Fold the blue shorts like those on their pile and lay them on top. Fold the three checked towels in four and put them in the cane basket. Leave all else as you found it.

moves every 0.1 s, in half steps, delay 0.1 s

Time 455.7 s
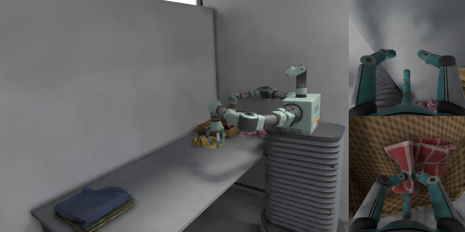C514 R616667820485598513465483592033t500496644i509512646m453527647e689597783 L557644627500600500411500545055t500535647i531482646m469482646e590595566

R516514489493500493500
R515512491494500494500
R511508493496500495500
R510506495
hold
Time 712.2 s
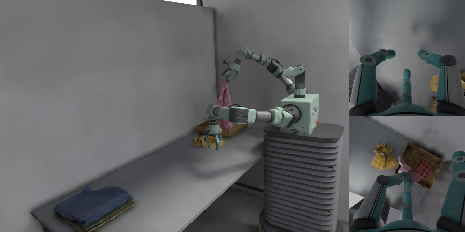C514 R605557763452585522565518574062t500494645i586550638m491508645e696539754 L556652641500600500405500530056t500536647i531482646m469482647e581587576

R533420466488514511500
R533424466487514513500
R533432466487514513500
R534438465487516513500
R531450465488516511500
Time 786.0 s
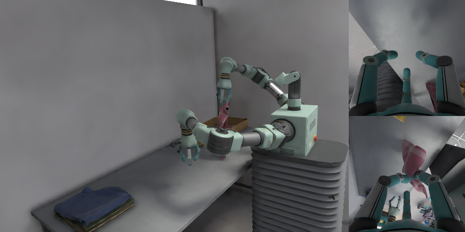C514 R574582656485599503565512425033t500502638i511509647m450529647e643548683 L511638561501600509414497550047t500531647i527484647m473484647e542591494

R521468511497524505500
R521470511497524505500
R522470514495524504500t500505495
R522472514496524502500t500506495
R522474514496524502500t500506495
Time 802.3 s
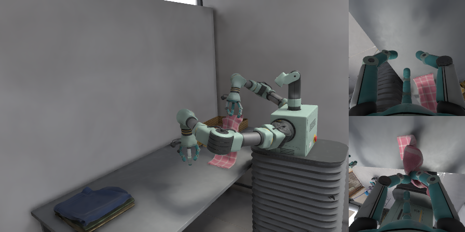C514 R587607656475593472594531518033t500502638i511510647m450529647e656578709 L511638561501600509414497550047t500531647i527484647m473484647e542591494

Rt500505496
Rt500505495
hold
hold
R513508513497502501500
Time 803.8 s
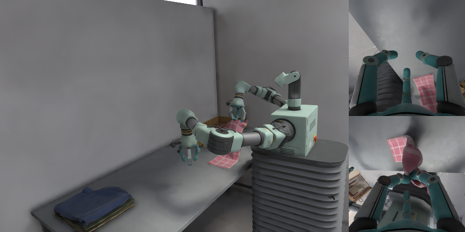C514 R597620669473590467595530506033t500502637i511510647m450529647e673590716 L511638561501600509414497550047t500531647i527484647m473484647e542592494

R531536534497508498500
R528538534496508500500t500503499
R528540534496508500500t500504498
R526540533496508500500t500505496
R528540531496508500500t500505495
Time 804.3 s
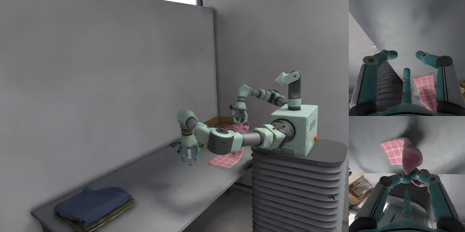C514 R602629675472590465596529499033t500502638i511510647m450529647e682597718 L511638561501600509414497550047t500531647i527484647m473484647e542592494

R528540531496506500500
R529540532497506498500
R529540532497506498500
R529540532497508498500
R529538532496508500500
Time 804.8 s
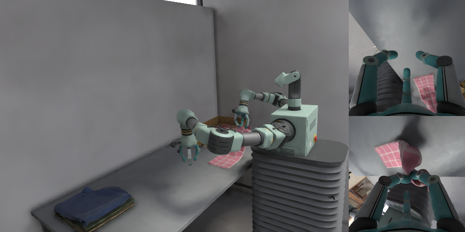C514 R607637682472589464596528494033t500502637i511510646m450529647e690602718 L511638561501600509414497550047t500531647i527484647m473484647e542592494

R529538532496508500500
R528536534496508500500
R528536531496508500500
R528532531496506500500t500505497
R526532530496506500500
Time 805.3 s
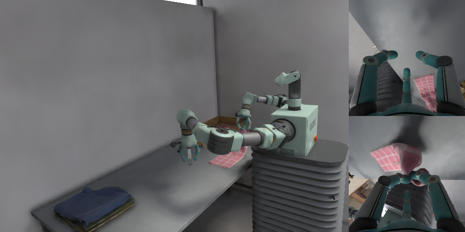C514 R612645688470588463595527488033t500502637i511510646m450529647e699606718 L511638561501600509414497550047t500531647i527484647m473484647e542591494

R524528529497506498500
R524528527t500504498
R521524523498504499500
R519524522498504499500
R518520521t500503499
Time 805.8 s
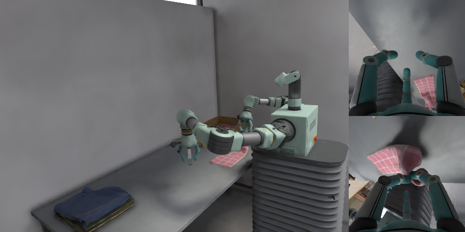C514 R617651694470587462595526484033t500502637i511510647m450529647e704608717 L511638561501600509414497550047t500531647i527484647m473484647e542591494

R518518521498504499500t500504498
R515516517497504501500t500505496
R515514514t500505495
R513512513497504501500
R511510512498502499500
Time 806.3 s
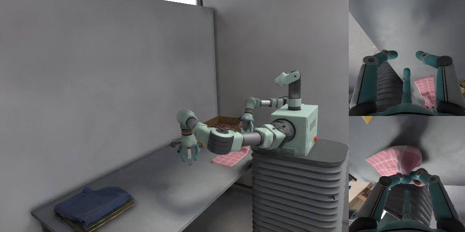C514 R619654698469587461595526481033t500502637i511510646m450529647e708610716 L511638561501600508414497550047t500531647i527484647m473484647e542591494

R511508509
R507506507
R507504504
hold
hold
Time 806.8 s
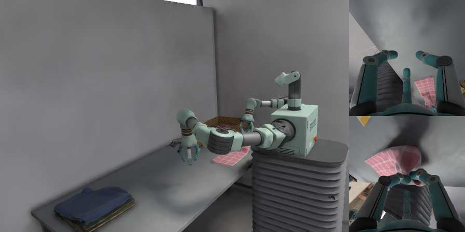C514 R621656699469587461595525481033t500502637i511509646m450529647e709610715 L511638561501600508414497550047t500531647i527484647m473484647e542591494

hold
Rt500505497
hold
R499496497
Rt500504498
R498496496
hold
Rt500503499
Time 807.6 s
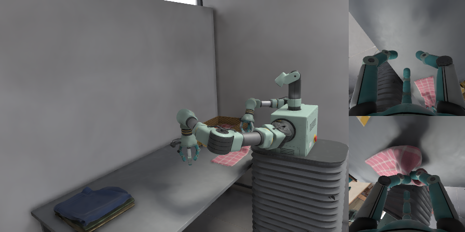C514 R620656699469587461595525481033t500502637i511510647m450529647e709610716 L511638561501600508414497550047t500531647i527484647m473484647e542591494

Rt500504498
Rt500505496
Rt500505495
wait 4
L507500507
L514500516498504499500
L524504529498508499500
L532504539498512499500
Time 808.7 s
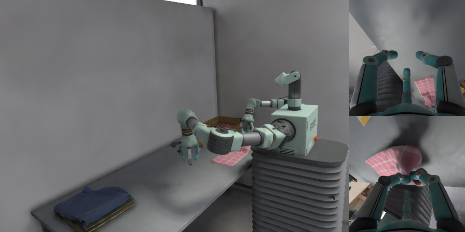C514 R620656699469587461595525481033t500502637i511509646m450529647e709610716 L512639562502600508414497551047t500531647i527484647m473484647e541591495

R502498501t500505497 L541508552498516499500
L549510561497518498500
L557514571495520497500
Rt500505498 L562516579495522497500
Rt500504498 L566520584496524495500
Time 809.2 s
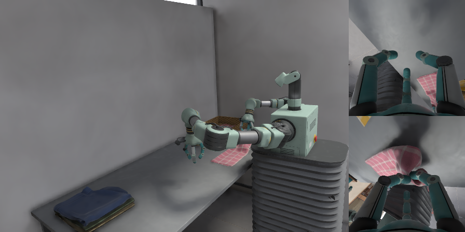C514 R620656699469587461595525481033t500502637i511510647m450529647e709610716 L521641574504600505421500561047t500531647i527484647m473484647e537589504

L566520586496526495500
Rt500503499 L566522586496526495500
Rt500504498 L565522585498526496500
Rt500505496 L566522584498524496500
Rt500505495 L566522584498524496500e481494602
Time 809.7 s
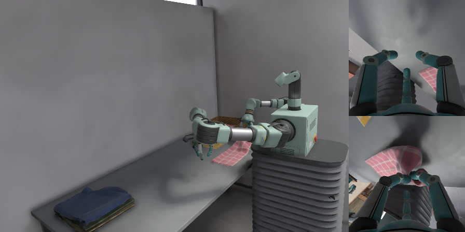C514 R620656699469587461595525481033t500502638i511510647m450529647e709610716 L534646591507600501433504574047t500531647i527484647m473484647e531588522

L566524584495526497500
L566526584495526497500
L563526584496526500500
L563526584497526498500
L563528584497526498500
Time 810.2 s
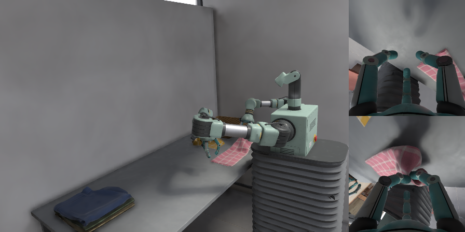C514 R620656699469587461595525481033t500502637i511510646m450529647e709610716 L547651608508600496447508584047t500531647i527484647m473484647e529588544

L564530582497526498500
L564532582497526498500
L562532581496526500500
Rt500505497 L562534581496526500500
L562536579496526500500
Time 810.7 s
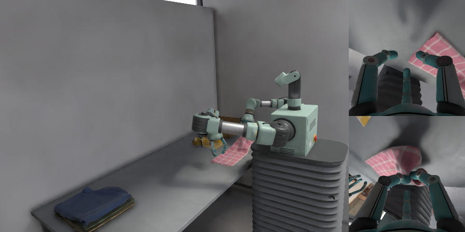C514 R620656699469587461595525481033t500502637i511510646m450529647e709610716 L559658625509599491463512592047t500531647i527484647m473484647e532591567

L558536574497524498500
Rt500504498 L552536568498520499500
L544532558498516499500
L539530548500514500500
Rt500503499 L529524537500510500500
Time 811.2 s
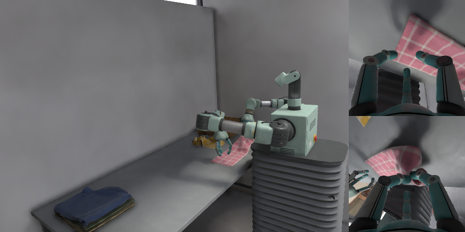C514 R620656699469587461595525481034t500502637i511510647m450529647e709610716 L570665640508599487477515596047t500531647i527484647m473484647e539595585

Rt500504498 L524516527500508500500
Rt500505496 L514508516
Rt500505495
hold
hold
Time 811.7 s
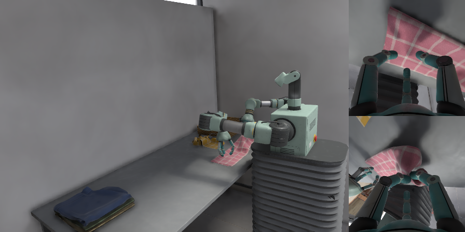C514 R620656699469587461595525481033t500501637i511509646m450529647e709610716 L573668645507599486482515597047t500531647i527484647m473484647e541596590

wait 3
L499500494
hold
hold
Rt500505497
hold
hold
Rt500504498 Lt500485501i517490500m483490500
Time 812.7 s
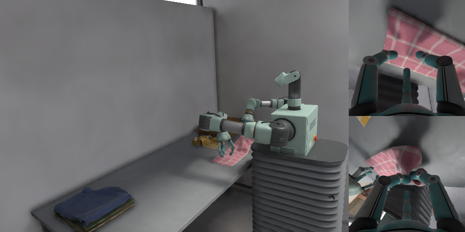C514 R620656699469587461595525481033t500502637i511510647m450529647e709610716 L573669644507599486482515597047t500531647i527484647m473484647e541597589

Li517490501m482490501
Lt500483499i517490500m482490500
Rt500503499 Li510494499m488493499
Rt500504498 Lt500494499m493496499
Rt500505496
